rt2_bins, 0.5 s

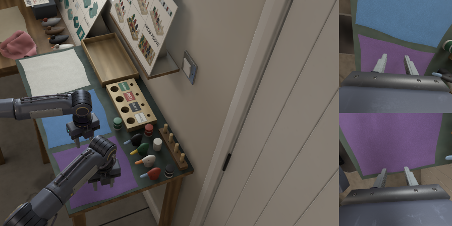R 584 -82 56, 0 0 -100, 98 -22 0, 45. L 601 119 57, 0 0 -100, 100 4 0, 45. Base. Camera 279 -762 1362, 40 50 -76, 85 -51 11

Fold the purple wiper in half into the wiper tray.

0 130 137 122 128 127 149 162 130 122 121 128 128 104 162 128 128 128
